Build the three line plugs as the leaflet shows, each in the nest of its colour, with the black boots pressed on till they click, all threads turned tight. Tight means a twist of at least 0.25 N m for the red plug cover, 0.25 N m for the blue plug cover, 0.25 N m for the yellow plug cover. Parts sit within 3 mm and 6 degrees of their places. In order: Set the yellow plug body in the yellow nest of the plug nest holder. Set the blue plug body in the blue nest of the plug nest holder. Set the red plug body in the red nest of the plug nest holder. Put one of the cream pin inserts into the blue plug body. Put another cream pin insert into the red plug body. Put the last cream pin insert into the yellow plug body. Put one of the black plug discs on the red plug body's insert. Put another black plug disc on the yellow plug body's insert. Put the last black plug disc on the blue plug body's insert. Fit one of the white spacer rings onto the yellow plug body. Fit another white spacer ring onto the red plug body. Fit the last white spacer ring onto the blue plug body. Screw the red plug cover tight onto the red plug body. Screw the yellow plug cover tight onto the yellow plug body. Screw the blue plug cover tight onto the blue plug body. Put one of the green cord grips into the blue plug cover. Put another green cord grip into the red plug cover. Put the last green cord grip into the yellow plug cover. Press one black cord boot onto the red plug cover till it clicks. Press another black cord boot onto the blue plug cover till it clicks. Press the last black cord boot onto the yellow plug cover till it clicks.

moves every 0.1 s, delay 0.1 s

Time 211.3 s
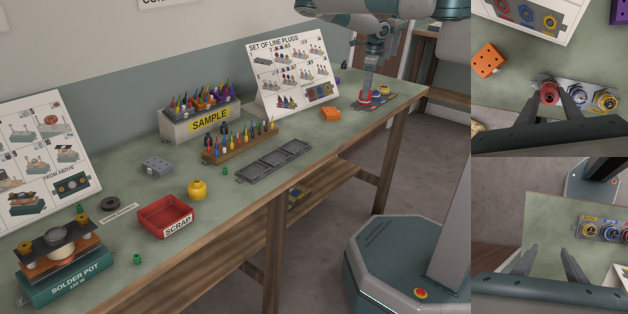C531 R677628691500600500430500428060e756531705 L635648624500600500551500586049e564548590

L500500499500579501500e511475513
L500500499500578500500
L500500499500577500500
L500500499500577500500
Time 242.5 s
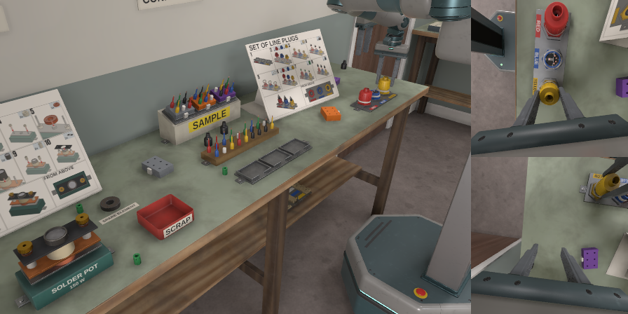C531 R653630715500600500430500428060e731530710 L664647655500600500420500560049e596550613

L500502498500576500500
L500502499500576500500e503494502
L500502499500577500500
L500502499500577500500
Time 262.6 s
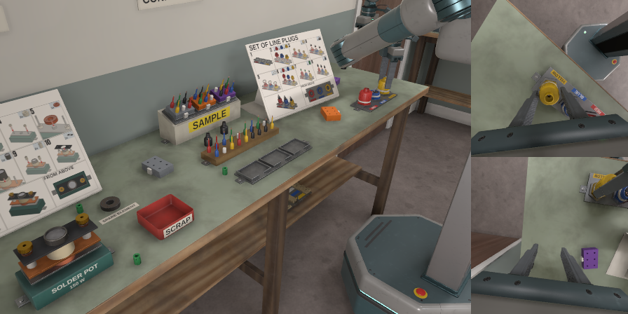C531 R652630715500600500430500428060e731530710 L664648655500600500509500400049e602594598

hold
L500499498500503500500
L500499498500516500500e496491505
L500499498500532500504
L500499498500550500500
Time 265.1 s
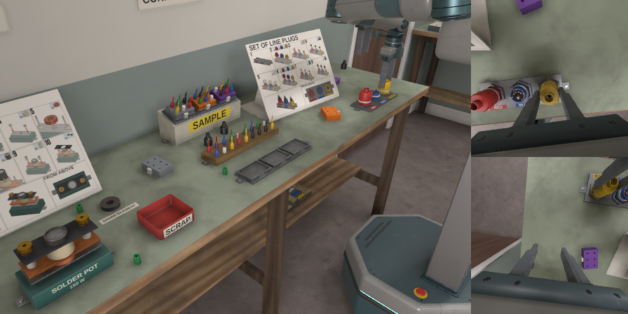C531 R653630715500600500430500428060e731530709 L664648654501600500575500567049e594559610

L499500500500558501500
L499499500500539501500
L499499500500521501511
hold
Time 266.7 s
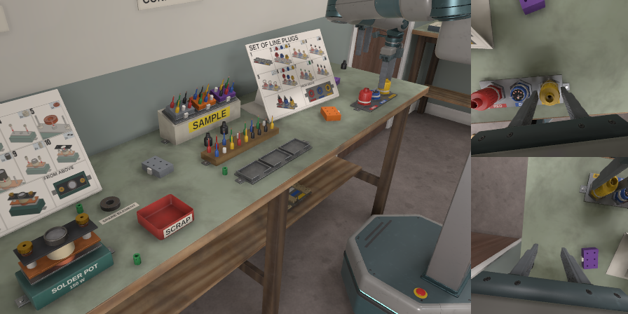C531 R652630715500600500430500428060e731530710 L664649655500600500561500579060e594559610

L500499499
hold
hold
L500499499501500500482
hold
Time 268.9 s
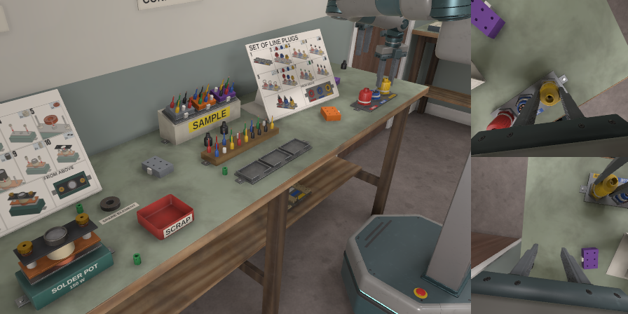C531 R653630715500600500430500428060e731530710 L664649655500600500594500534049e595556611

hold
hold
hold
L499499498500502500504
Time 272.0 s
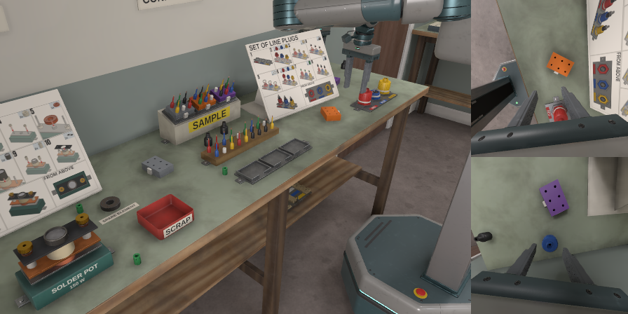C531 R597643723500600500410500456068e673546697 L612632598501600501430500571062e541554552

L452497444499440500500
L452496444500440500500
L453496444500440500500
L453496445500441501500
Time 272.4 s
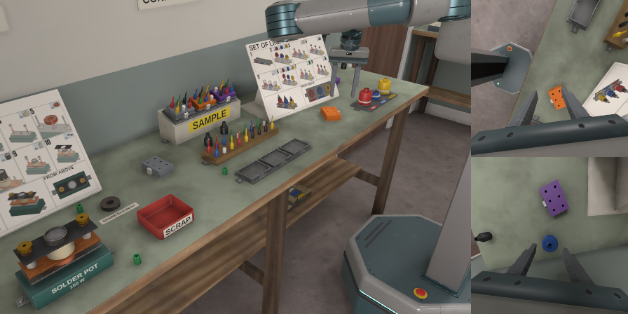C531 R597643723500600500410500456068e673546697 L598631582500600500402500520062e535554521

L455497446499443501500e511488410
L460497452499449500500e515486421
L466497460499457500500e515486434
L475498470500468500500
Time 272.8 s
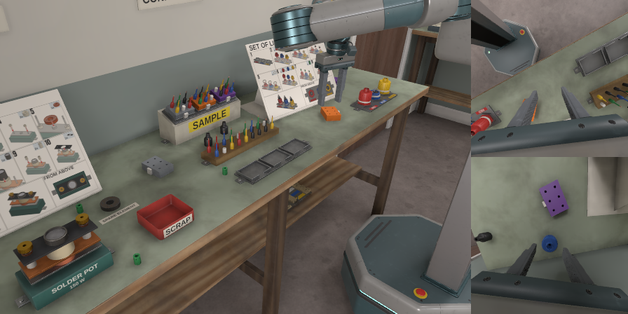C531 R597643723500600500410500456068e673546697 L581630563500600500414500450062e538551491

L483498480500478501500
L491499489
hold
hold
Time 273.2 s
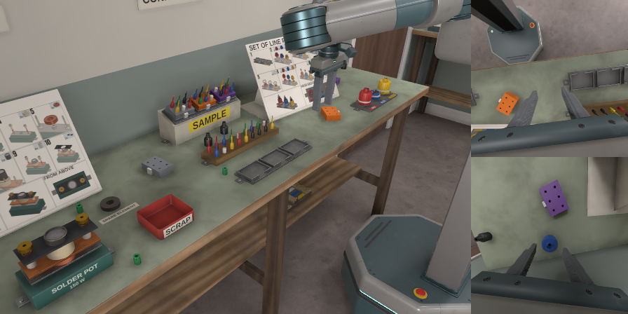C531 R597643723500600500410500456068e673546696 L574630555500600500432501426062e542548477

hold
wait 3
R502498499 L503499501
hold
hold
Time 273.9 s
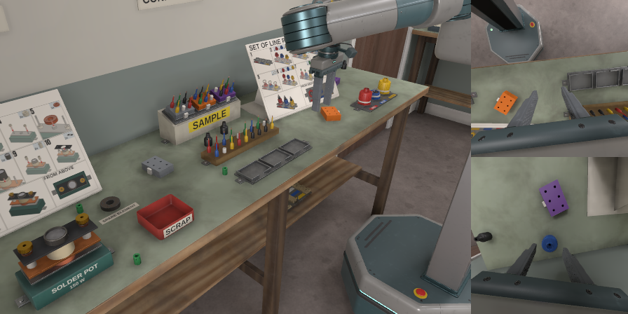C531 R597643723500600500410500456068e673546696 L574630554500600500433500426062e542548477

hold
hold
R501503499
R502508498
R502518498
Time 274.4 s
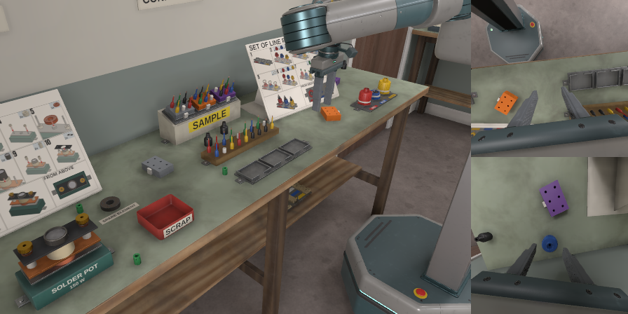C531 R597643723500600500410500456068e673546697 L574630555500600500433500426062e542548477

R502525498
R502529499
R502527499
R502521500500500500500
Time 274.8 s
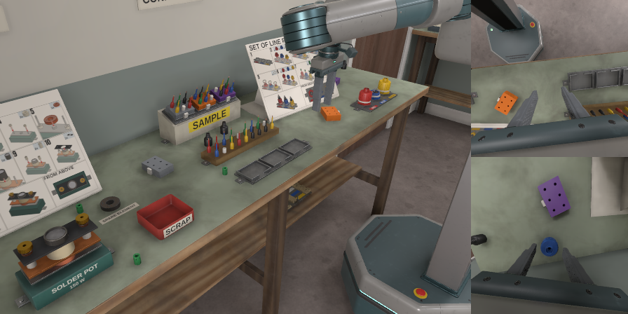C531 R597650722500600500410500456068e672551695 L574630555500600500433500426062e542548477

R502514499
R501507499
hold
hold
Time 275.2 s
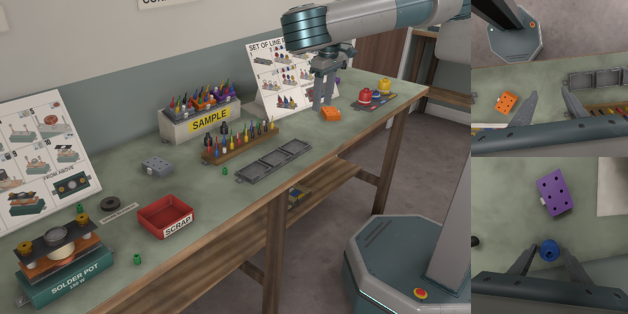C531 R597656722500600500410500456068e671555694 L574630555500600500433500426062e542548477

R502500500
R502500500500500500476
hold
hold
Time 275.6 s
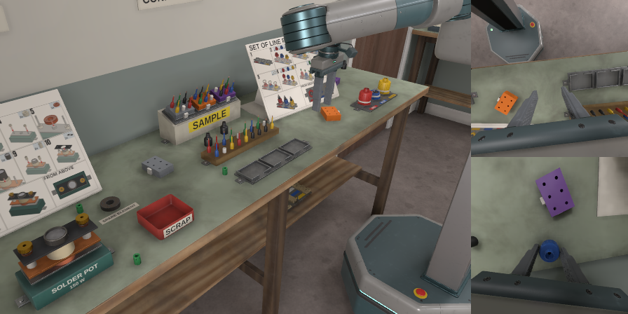C531 R597656722500600500410500456049e671555693 L574630555500600500433500426062e542548477

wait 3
R502492500
R502484499
R503469498
R505460493500498500500
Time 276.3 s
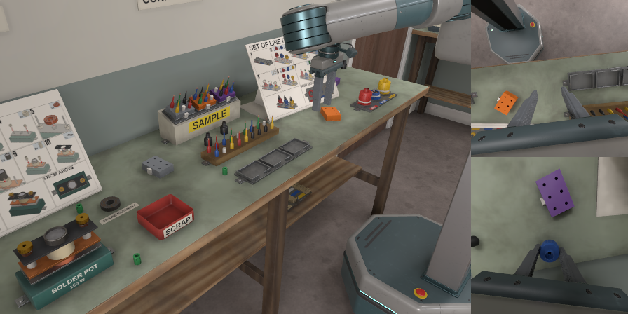C531 R597655722500600500410500456049e671554694 L574630555500600500433500426062e542548477

R515462478500488500500
R526472462500475500500
R534484448499466500500e537476519
R538491441499462500500e535480516
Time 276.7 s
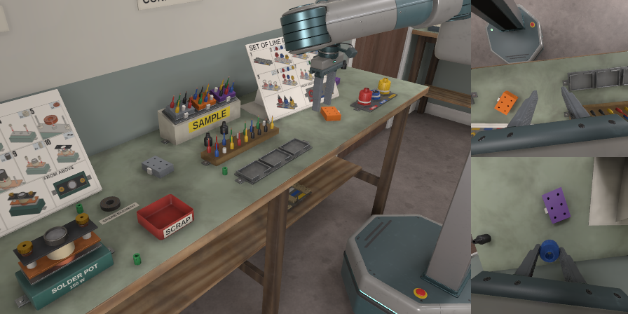C531 R600644717500600501416500446049e678545699 L574630555500600500433500426062e542548477

R540495438499460499500e529484512
R541496436499460499500e527487510
R541497436499459499500e522489508
R542498436499459499500e519492506
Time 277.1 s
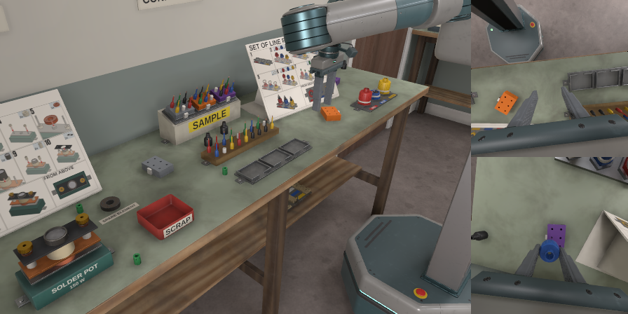C531 R612642698500600501446501416049e690538704 L574630555500600500433500426062e542548477

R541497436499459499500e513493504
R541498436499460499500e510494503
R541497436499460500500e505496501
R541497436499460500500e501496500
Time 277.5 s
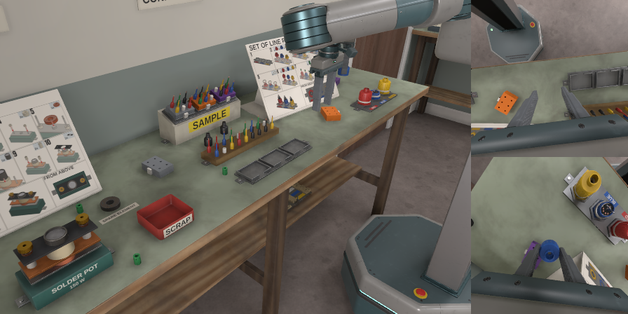C531 R625641677500600501488501401049e695535706 L574630555500600500433500426062e542548477

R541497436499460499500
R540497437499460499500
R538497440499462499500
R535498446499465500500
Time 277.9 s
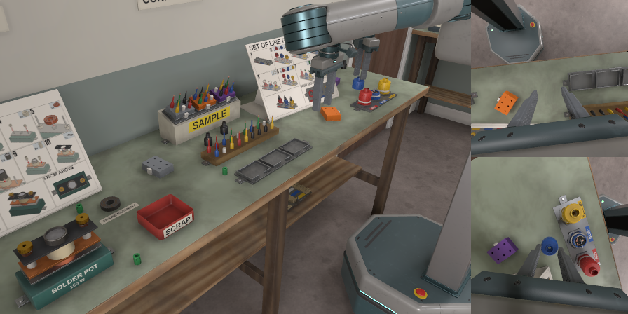C531 R638640657500600501533501406044e695534706 L574630555500600500433500426062e542548477

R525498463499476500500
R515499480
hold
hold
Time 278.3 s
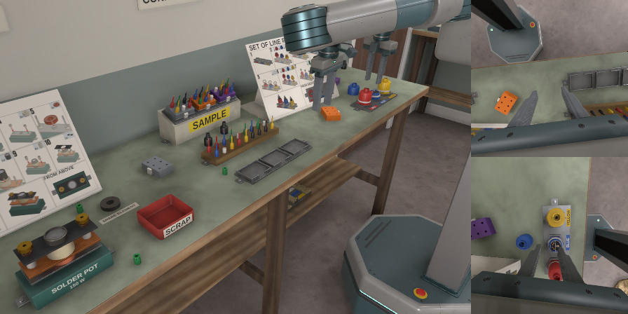C531 R646640643499600500560501420044e691535705 L574630555500600500433500426062e542548477

hold
R501499500500500500540
R501499500500500500540
R501499500500500500540
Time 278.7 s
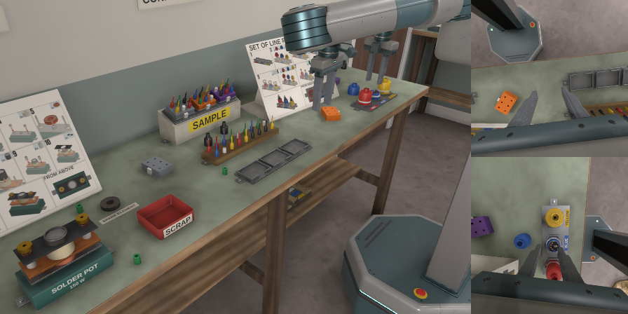C531 R647640642500600500561500421049e691535705 L574630555500600500433500426062e542548477

R501500500500500500520
hold
hold
hold
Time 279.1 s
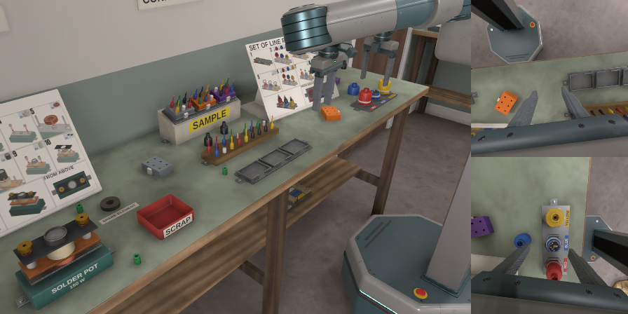C531 R647640643500600500561500421100e691535705 L574630555500600500433500426062e542548477

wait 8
R500499502500503500468
R498500504500508500500
R494501508500516500500
R489502513500524500500
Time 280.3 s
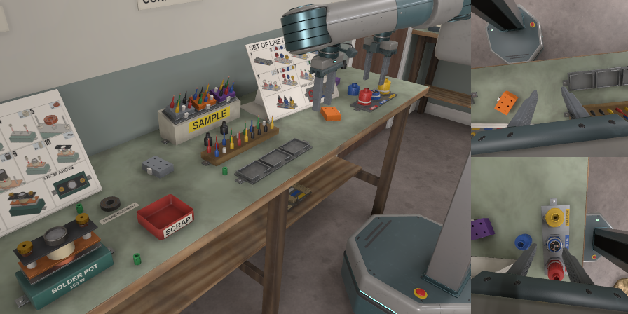C531 R646640643500600500557500418068e691535705 L574630555500600500433500426062e542548477

R484503519500534501500
R480503524500542501500
R478504527500548500500e505509501
R477505528500549500500
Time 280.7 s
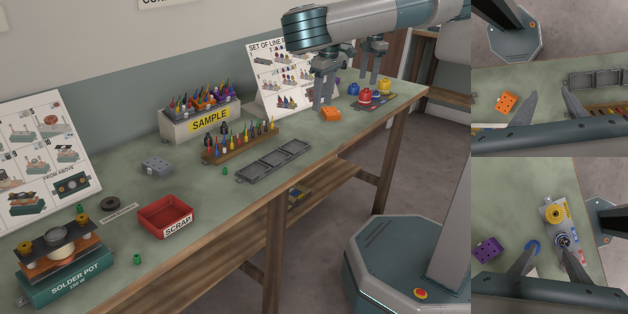C531 R641641649500600500522500402068e693538705 L574630555500600500433500426062e542548477

R479504525500545500500
R483503521501538500500
R488502515501528500500
R492501510500519501500
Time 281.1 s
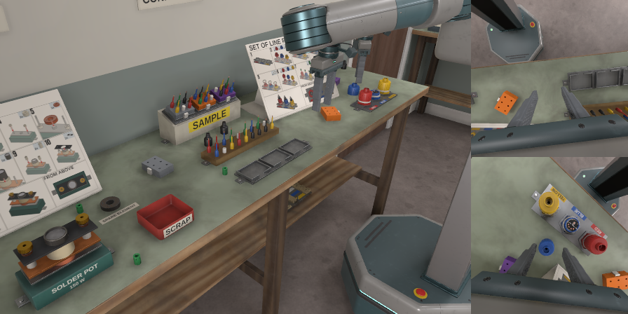C531 R634643657501600500473500404068e695540706 L574630555500600500433500426062e542548477

R496500506500510501500
R499500503
hold
hold
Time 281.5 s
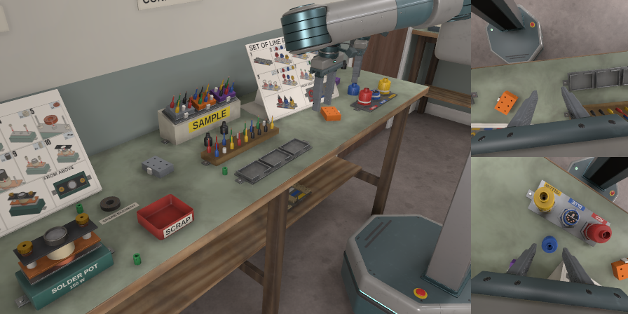C531 R632643659500600500462500408068e695541706 L574630555500600500433500426062e542548477

hold
hold
hold
hold
R501500499
hold
hold
hold
R501499500
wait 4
R501504500
R501509500
R501518500
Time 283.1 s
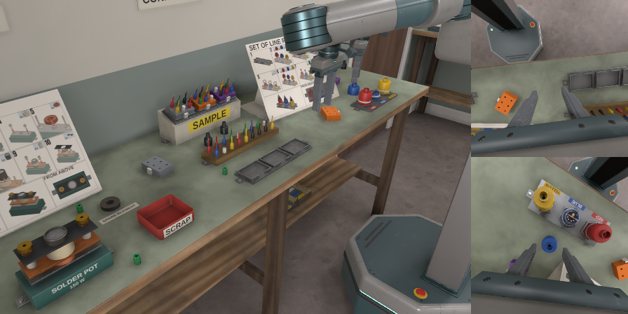C531 R632643659500600500462500408068e695542706 L574630555500600500433500426062e542548477

R501525500
R502528500
R501527500
R502521500e495512497
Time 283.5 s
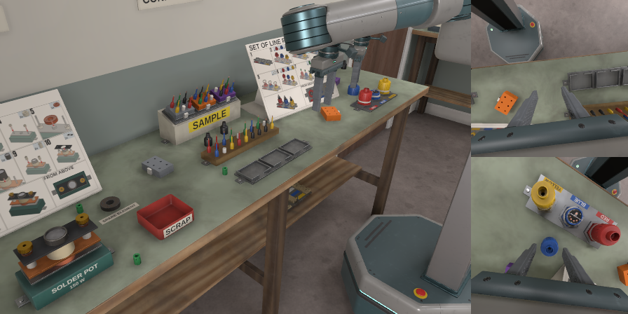C531 R632650659500600500462500408068e694547705 L574630555500600500433500426062e542548477

R501514500
R501508499
hold
hold
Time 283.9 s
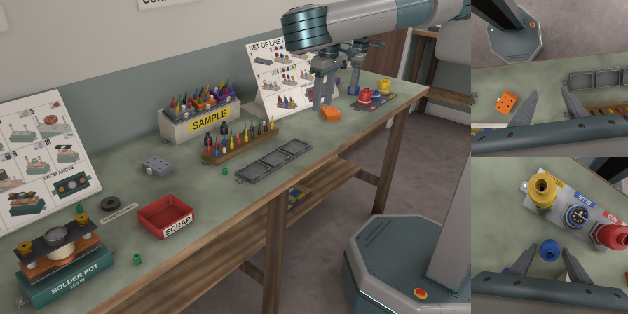C531 R632656659500600500462500408068e693550704 L574630555500600500433500426062e542548477

R501499500
R501499500500500500476
hold
hold
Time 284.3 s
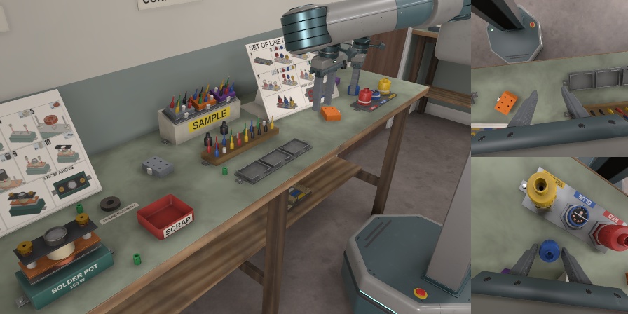C531 R632657659500600500462500408049e693550704 L574630555500600500433500426062e542548477

R501499500
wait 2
R501493500
R501487500
R503476498500499500500
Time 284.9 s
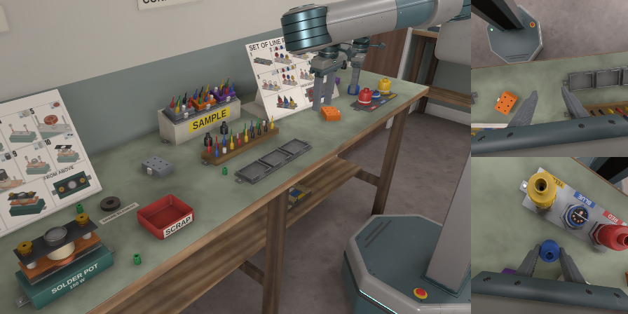C531 R632656659500600500462500408049e693550704 L574630555500600500433500426062e542548477

R506468495500495500500
R512467487500482500500
R518472479500467500500
R525477472500456500500e496480499
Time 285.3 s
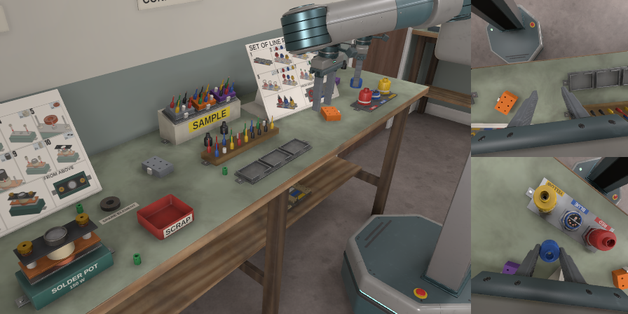C531 R634647657500600500472500404049e694544705 L574630555500600500433500426062e542548477

R528480468500450499500e493479499
R530481466500449499500e491480498
R529483467500450499500e490483497
R525488472500457500500e491488497
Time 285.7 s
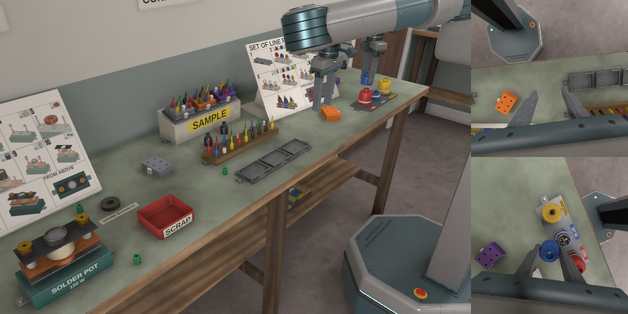C531 R641641648500600500519500402049e693538705 L574630555500600500433500426062e542548477

R520494478499465500500e492492497
R513501486499478500500
R508507492
hold
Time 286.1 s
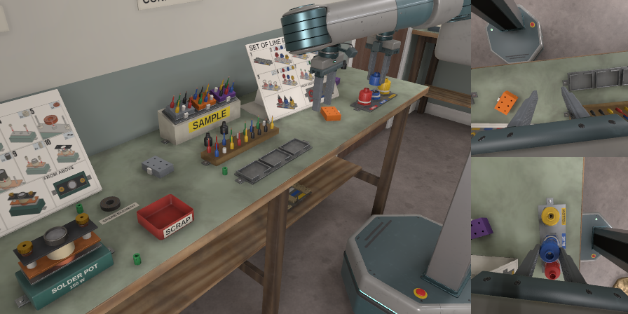C531 R648638641500600500558500418049e690534704 L574630555500600500433500426062e542548477

hold
R502501500
hold
hold
hold
